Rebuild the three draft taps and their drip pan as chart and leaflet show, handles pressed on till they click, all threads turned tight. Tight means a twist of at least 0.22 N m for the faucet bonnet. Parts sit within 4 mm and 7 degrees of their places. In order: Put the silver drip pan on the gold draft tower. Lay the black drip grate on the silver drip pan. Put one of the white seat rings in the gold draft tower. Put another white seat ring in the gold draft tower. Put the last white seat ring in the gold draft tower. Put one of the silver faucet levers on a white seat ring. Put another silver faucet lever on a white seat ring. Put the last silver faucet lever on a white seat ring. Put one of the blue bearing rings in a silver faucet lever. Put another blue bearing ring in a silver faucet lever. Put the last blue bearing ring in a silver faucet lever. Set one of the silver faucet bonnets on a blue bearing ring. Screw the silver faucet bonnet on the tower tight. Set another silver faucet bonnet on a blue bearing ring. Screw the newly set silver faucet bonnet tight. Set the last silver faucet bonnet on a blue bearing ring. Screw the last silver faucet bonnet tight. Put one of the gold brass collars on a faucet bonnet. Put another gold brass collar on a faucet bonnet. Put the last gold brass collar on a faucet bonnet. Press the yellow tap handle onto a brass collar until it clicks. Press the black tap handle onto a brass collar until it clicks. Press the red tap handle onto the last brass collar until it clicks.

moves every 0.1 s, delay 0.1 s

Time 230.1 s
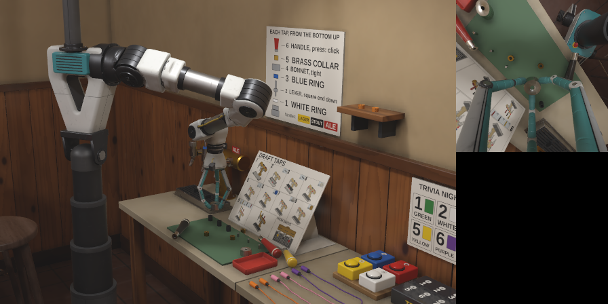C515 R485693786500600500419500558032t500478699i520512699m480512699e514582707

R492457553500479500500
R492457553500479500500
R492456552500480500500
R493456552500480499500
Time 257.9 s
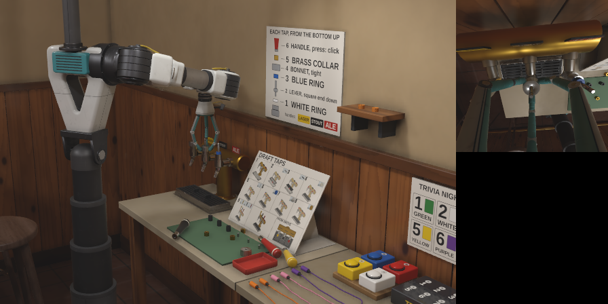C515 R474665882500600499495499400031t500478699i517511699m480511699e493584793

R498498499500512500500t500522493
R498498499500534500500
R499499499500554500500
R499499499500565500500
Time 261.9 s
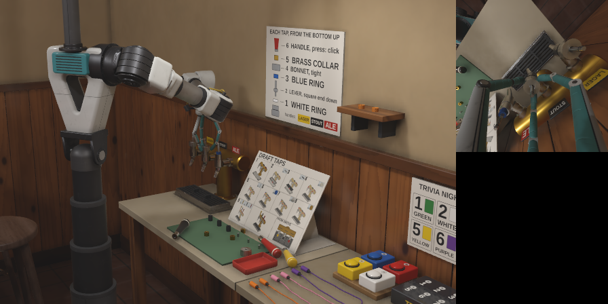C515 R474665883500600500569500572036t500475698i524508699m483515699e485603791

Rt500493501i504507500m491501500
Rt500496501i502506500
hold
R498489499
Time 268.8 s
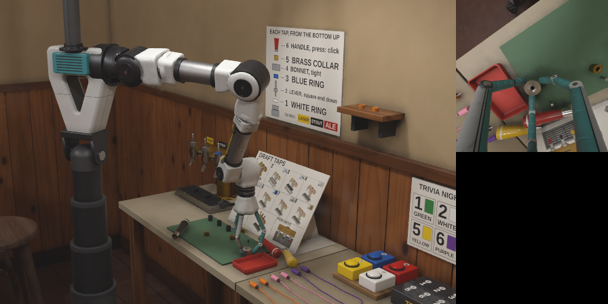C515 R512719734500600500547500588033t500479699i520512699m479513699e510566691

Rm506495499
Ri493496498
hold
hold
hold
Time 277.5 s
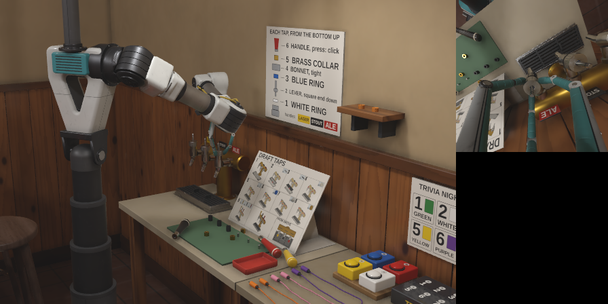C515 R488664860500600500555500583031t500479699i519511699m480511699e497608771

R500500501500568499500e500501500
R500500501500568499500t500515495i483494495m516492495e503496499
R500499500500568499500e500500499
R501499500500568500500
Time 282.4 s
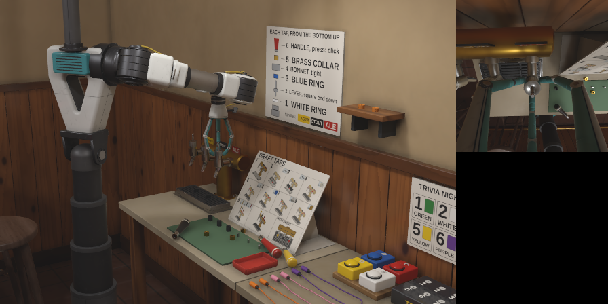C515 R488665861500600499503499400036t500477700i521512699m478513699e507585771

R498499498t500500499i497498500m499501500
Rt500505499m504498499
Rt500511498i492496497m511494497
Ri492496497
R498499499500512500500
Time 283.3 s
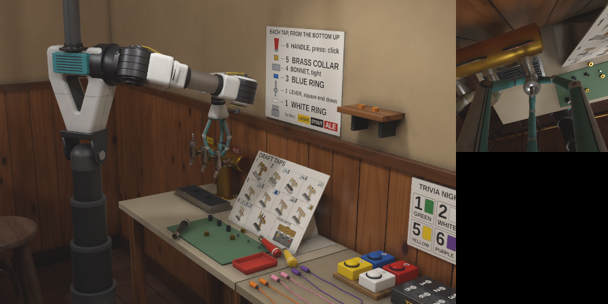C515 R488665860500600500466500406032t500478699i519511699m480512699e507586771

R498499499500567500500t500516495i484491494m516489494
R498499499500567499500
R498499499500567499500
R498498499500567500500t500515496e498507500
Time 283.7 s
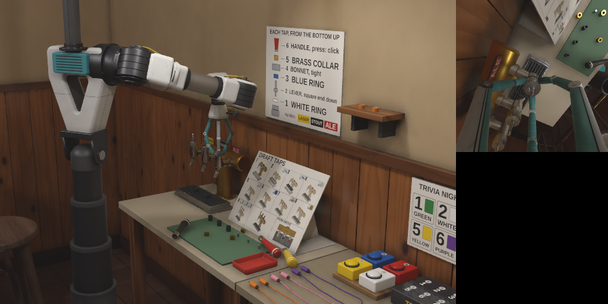C515 R488665860500600500409500458031t500479699i519511699m480512699e507589770

R498498500500567500500t500512497i487492496m513489496
R498498500500567500500t500510498i490494497m510491497
R498499500500567500500
R499499500500567500500t500511497i489494496
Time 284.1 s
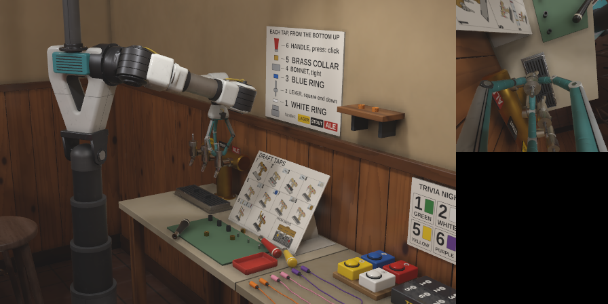C515 R488665860500600500407500536032t500478699i519511699m480512699e506592770

R499499500500567500500m509490496
R499499500499567500500i488494496m510490496e496508500
R499499500500567500500
R499499500500567500500
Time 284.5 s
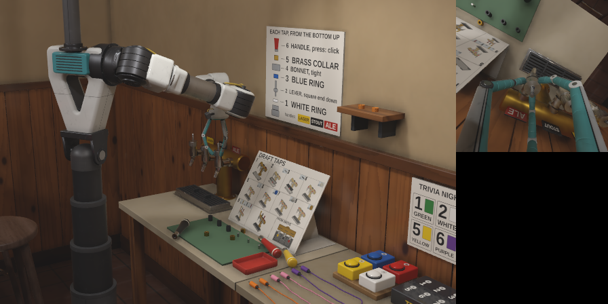C515 R488665860500600500460500592032t500478699i520511699m480512699e504595770

R499499500500567500500t500513496i485492495m511489495
R500499500500567500500t500514496i484491495m513488495
R500499500500567499500t500513496i486493495m511489495
R500499499499567499500t500514496i484492495m513488495e495510500
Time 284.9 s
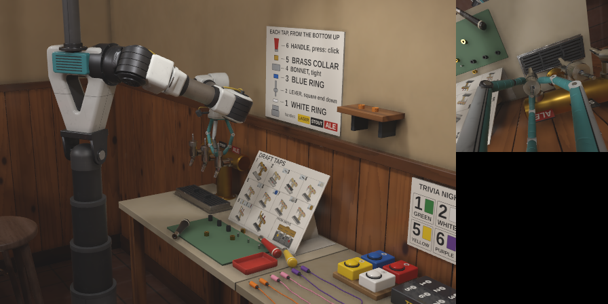C515 R488665860499600500537500593032t500478699i520510699m480512699e502599770

R500499499499567499500t500515496i483492494
R500499499500567500500
R500499499500567500500
R500499498500567499500m514488495
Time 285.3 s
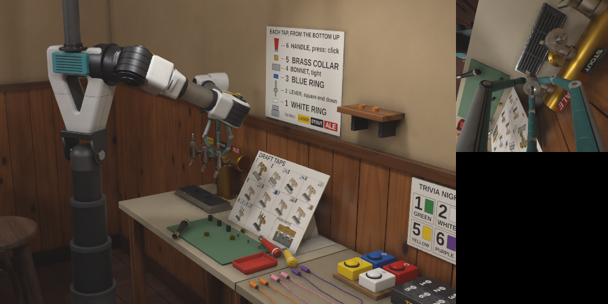C515 R488665861499600500592501538031t500478699i519511699m480511699e500604770

R499499498500567499500
R499499498500567499500e490515501
R499499498500567500500
R499499498499555500500t500508498i492495498m507494498
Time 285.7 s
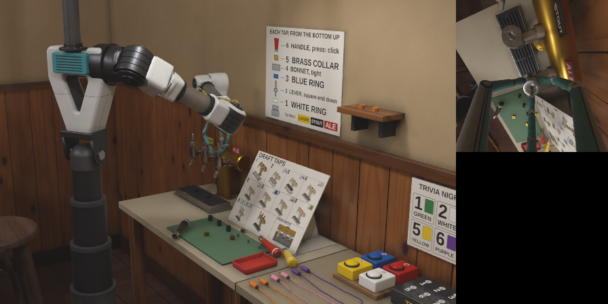C515 R488665861500600500592500461031t500478700i519511699m480511699e496609770

R499499498499534500500t500501500i500500501m500500501
Rt500499500i501501500m499500500
R499499499500504499500t500499500i501502500m499501500
Rt500499499i501502499m498501499
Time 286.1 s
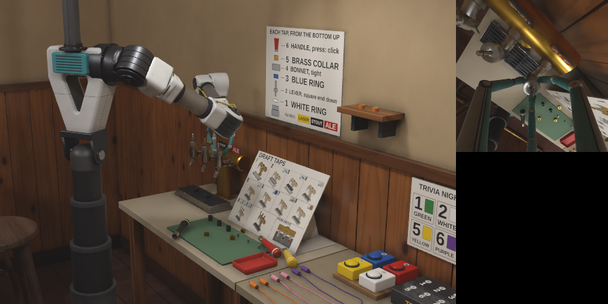C515 R488665860499600500570500428035t500475700i521511699m479512699e494613771

Rt500499500i502502500m497502500
Rt500495499i504502500m496502500
Rt500495500i504502501
Rm498502500
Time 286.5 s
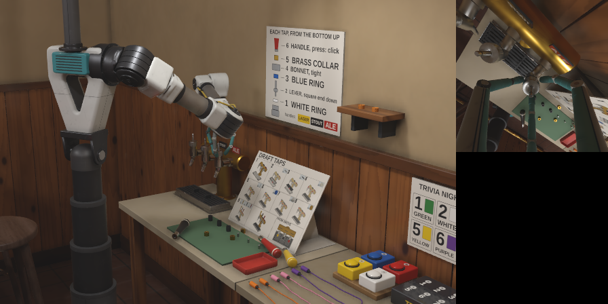C515 R488665860500600500570500428042t500472699i523513699m476514699e494613771

Rt500499500i502501500
Rt500501500i501501500
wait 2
R498498499500478500500
R498498499500456500500
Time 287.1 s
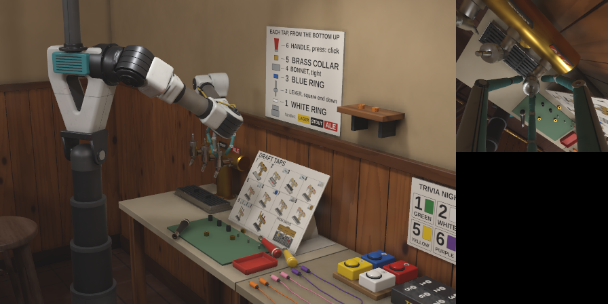C515 R488665860500600500571500429047t500470699i526515699m474515699e494613771

R498498499500440500500e513483497
R499499499500435500500
R499499500500434500500
R499499499500433500500
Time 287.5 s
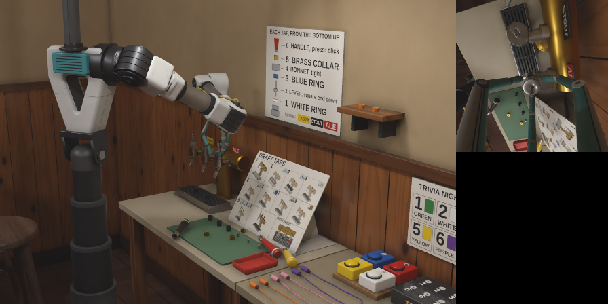C515 R488665860500600500599500490047t500470699i526515699m474515699e497608770

R499498500500433501500
R498498499500433501500e510484498
R499498500500433501500
R499499499500433500500
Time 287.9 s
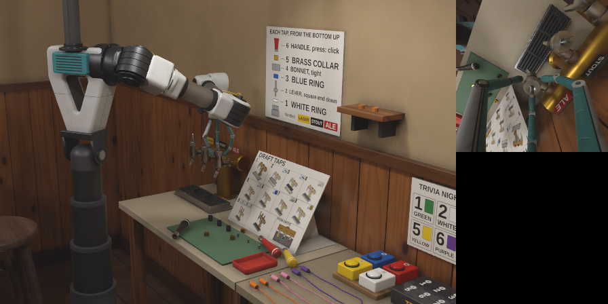C515 R488665860500600499577500564047t500470699i526515699m474515699e500603770

R498499499500433500500
R498499499500433500500
R499499500500433500500e507486499
R499498500500433500500
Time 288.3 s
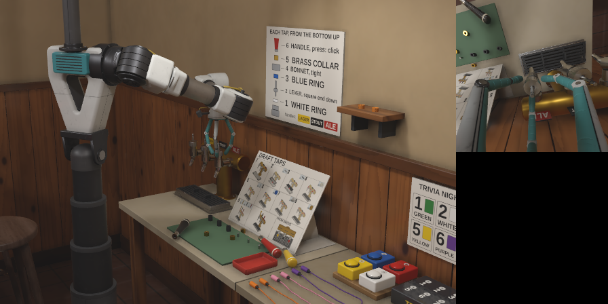C515 R488665860500600500508500600047t500470699i526515699m474515699e502599770

R499498500500434501500
R498498499500434501500
R498499499500433500500
R499498499501433500500
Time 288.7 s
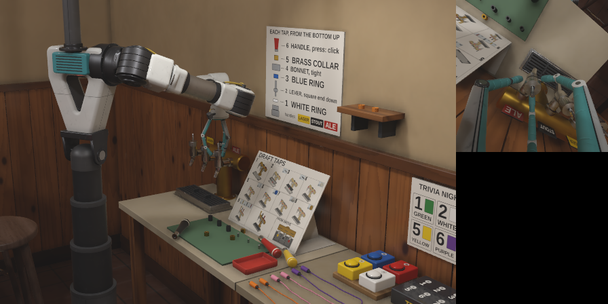C515 R488665860500600499435500576047t500470699i526515699m474515699e504595770

R499499499500433500500e504489500
R498499499500433500500
R498499500500433500500
R498498500500433500500
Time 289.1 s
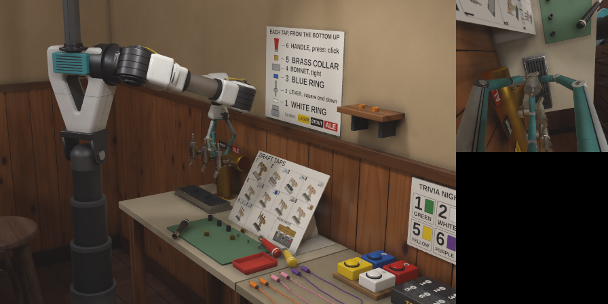C515 R488665860500600500400500506047t500470699i526515699m474515699e506591770

R498498500500433500500
R499498500500433500500e504488499
R499499499500433500500
R499498499500433500500t500503500i498499500m502499500
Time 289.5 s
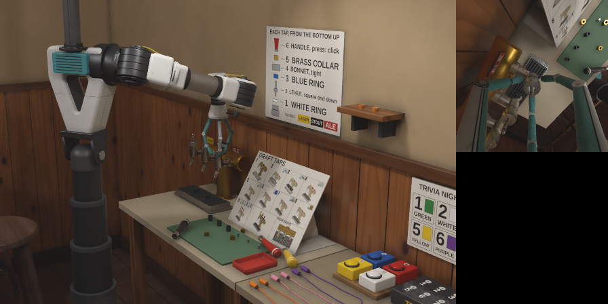C515 R488665860500600499426500433047t500470699i526515699m474515699e507588771

R498499499500433500500t500505500i496498500m504498500
R498498500501437500500t500505500
R499499499500455500500t500505500i496498500m503498500
R499499499500476500500t500505500i496497500m503498500
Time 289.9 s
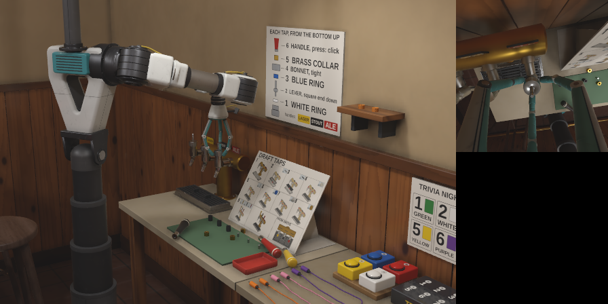C515 R488665860500600500493500400038t500475699i522513699m478513699e507585771

Rt500501500i496497500m503498500
Ri496498500m499500500
Rt500504499i497498499m504498499
Rt500510497i491494497m510495497
Rt500515496i486491495m516492495
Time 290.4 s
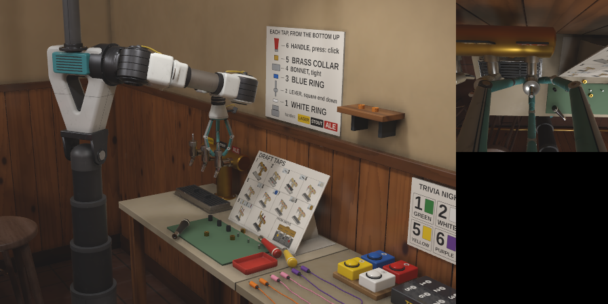C515 R488665860500600500506500400035t500476700i519511700m478512699e508585771

Rt500511497i489493496m513493496
R498498499500512500500i488493496
R498498499500533500500t500511497
R498499499500552500500i487493496m512492496
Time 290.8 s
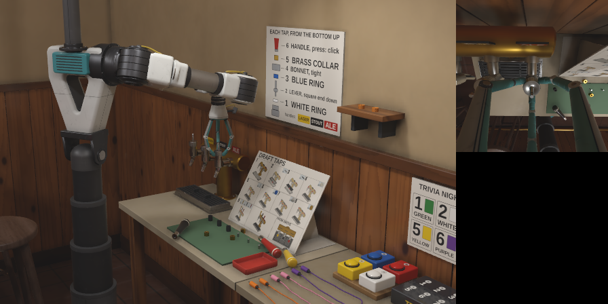C515 R488665860500600500503500400032t500478699i519511699m480512699e507585771

R498499499500562500500e499505499
R498498499500566500500i486493495m512491496
R499499499500567500500t500512497m512490496
R499499500500567500500i485493495
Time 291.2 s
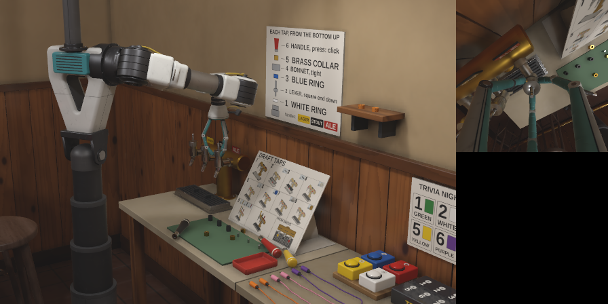C515 R488665860500600500441500419032t500478699i519510699m480513699e507587770

R499499500500567500500
R499498500500567499500i485492495m513489496
R498498500499567499500i484492494m513489495
R498499500500567500500t500513496i482490494m515487494e498506500
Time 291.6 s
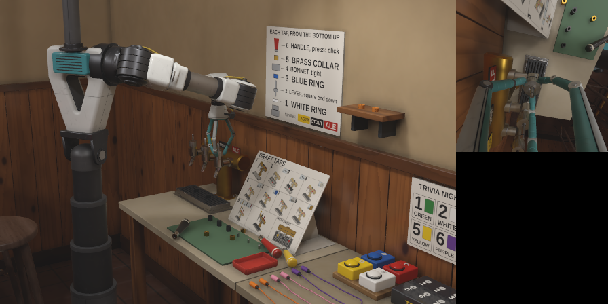C515 R488665860500600500401500486032t500479699i519511699m480513699e506590770

R499499500500567500500
R499498500500567500500i482491494
R499498500500567500500
R499499500500567500500
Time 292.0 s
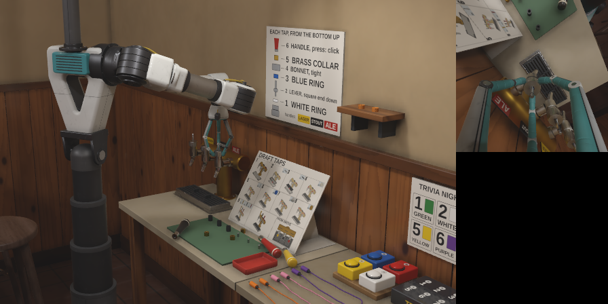C515 R488665860500600500421500561032t500478699i519511699m480512699e505593770

R500499500500568499500
R500499500500568499500
R500499499500567500500
R500499499500567500500e496510500
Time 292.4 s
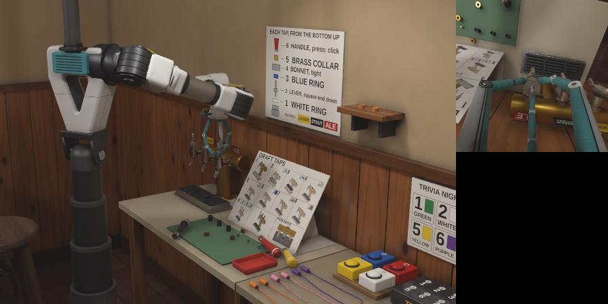C515 R488665860500600500488500599032t500478699i519511699m480512699e503597770

R500498499500567500500
R500498499499567499500
R500499499499567499500
R500499499500567500500
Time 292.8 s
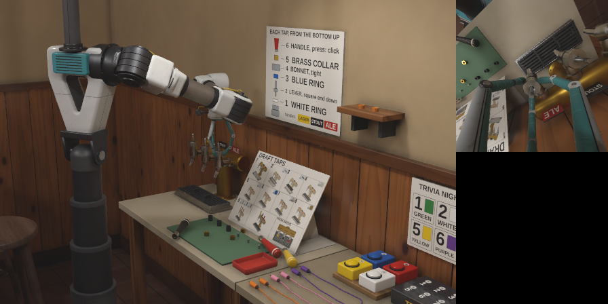C515 R488665860500600500562500578032t500478699i519511699m480512699e501601770

R500499498500568500500
R500499498500568500500e492513500
R499499498499567499500
R499499498499567499500
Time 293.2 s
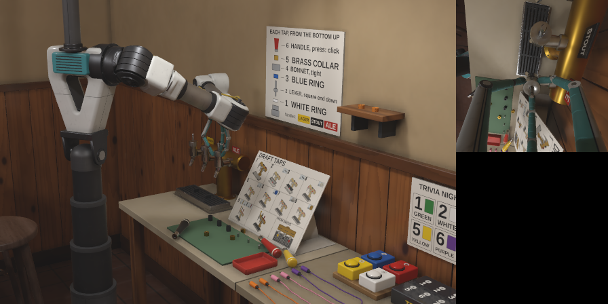C515 R488665861499600500600501509032t500478699i519510699m480511699e498607770

R499499498499567499500
R499498498500555499500t500507498i491496497m507494498
R499498498500534499500t500501500i500501500m500501500
Rt500499500i501501500m499501500e499501500
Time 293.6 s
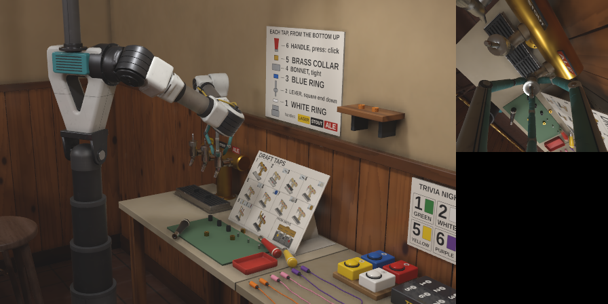C515 R488665860500600500578500438032t500477699i519510699m480511699e494612771

R498499499t500499500i501501500m499501500
R498499500500501500500t500499500i502501500m498501500
R498499500t500499500i502501500m497501500
Rt500496500i505503500m496502500
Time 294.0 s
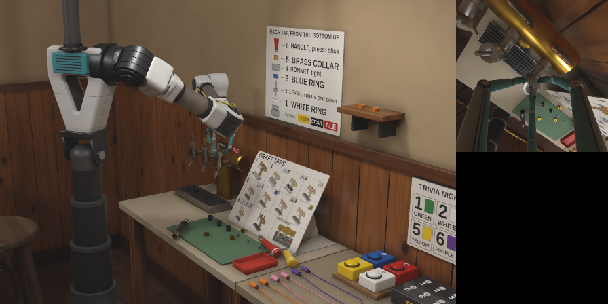C515 R488665860500600500570500428036t500474700i521511699m479513699e494612771

Rt500496500i504503500
hold
hold
Rm499500501
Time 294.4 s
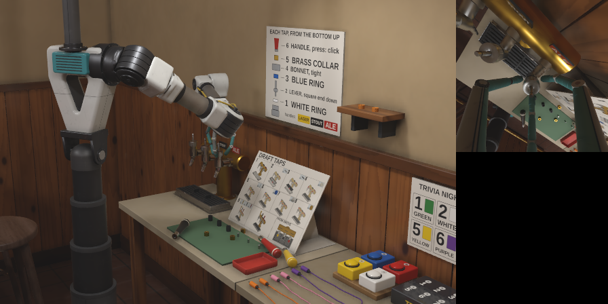C515 R488665860500600500569500428046t500470700i526514699m474515699e494612771

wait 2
R499499499500478500500
R499499500500457500500
R499498499500441500500
R499498499500437500500
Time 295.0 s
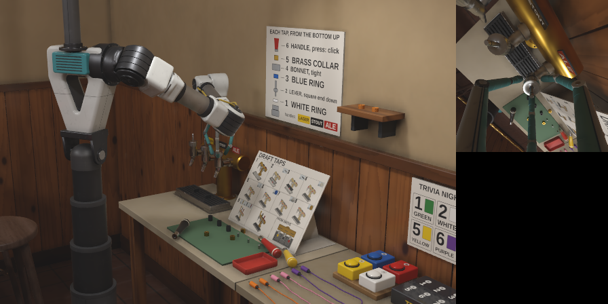C515 R488666860500600500588500452047t500470700i526514699m474515700e495611771

R499498499500436500500e513482498
R498499499500435500500
R499498500500435501500
R498499500500435501500
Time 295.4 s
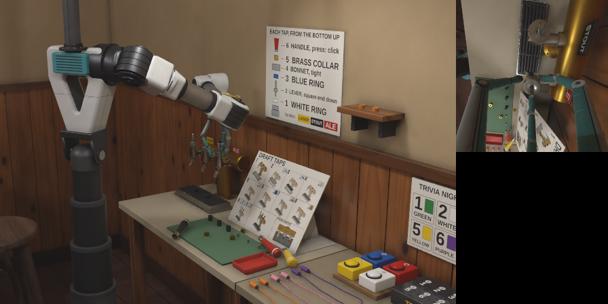C515 R488665860500600499597500526047t500470700i526515699m474515700e499605770

R499499500500435501500
R499499499500435500500
R499498499500435500500e508485499
R498498499500435500500
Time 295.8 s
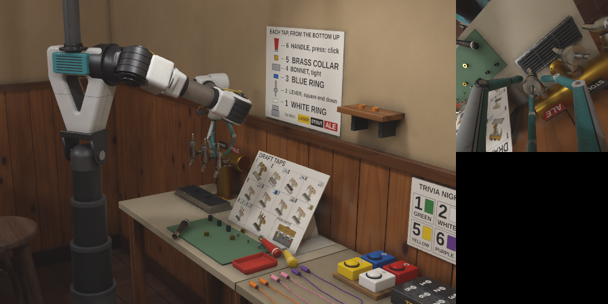C515 R488666860500600499551500586047t500470700i526515699m474515700e501601770

R499498500500435500500
R498499499500435501500
R498499500500435501500
R498498500500435500500
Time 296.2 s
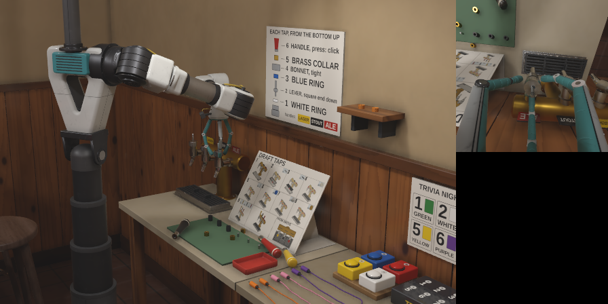C515 R488666860500600500476500597047t500470700i526515699m474515700e504597770

R499498499500435500500
R499499499500435500500e505488500
R499499499500435500500
R498499499500435500500
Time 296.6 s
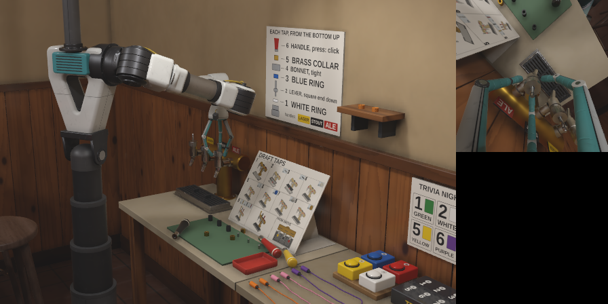C515 R488665860500600499415500553047t500470700i526515699m474515700e505593770

R498498500501435500500
R498498500500435500500
R499498500500435500500
R498499500500435500500e503489501
